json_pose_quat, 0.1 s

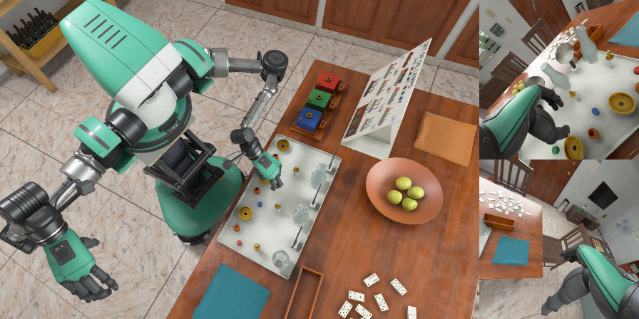R 397 -418 435, 0 -1 -100, 94 -34 0, 96, tips 15 -12 123, 21 106 124, 4 106 125, -13 107 122, -28 104 102. L 496 74 114, 3 1 -100, -100 4 -3, 39, tips 15 -20 124, 24 -74 125, 6 -74 125, -10 -40 66, -21 -39 60. Base. Camera 755 -260 1092, -36 31 -88, 78 62 -10
{"right": {"position": [0.397, -0.418, 0.435], "rotation": [0.002, 0.819, 0.574, -0.002], "gripper": 0.096, "thumb": [0.015, -0.012, 0.123], "index": [0.021, 0.106, 0.124], "middle": [0.004, 0.106, 0.125], "ring": [-0.013, 0.107, 0.122], "little": [-0.028, 0.104, 0.102]}, "left": {"position": [0.496, 0.074, 0.114], "rotation": [0.015, -0.692, 0.722, -0.009], "gripper": 0.039, "thumb": [0.015, -0.020, 0.124], "index": [0.024, -0.074, 0.125], "middle": [0.006, -0.074, 0.125], "ring": [-0.010, -0.040, 0.066], "little": [-0.021, -0.039, 0.060]}, "base": [0.000, 0.000, 0.000]}

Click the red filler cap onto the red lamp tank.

{"right": {"rotation": [0.001, 0.818, 0.575, -0.002]}, "left": {"position": [0.505, 0.018, 0.117], "rotation": [0.017, -0.683, 0.730, -0.014], "thumb": [0.015, -0.019, 0.124], "index": [0.024, -0.075, 0.125]}}
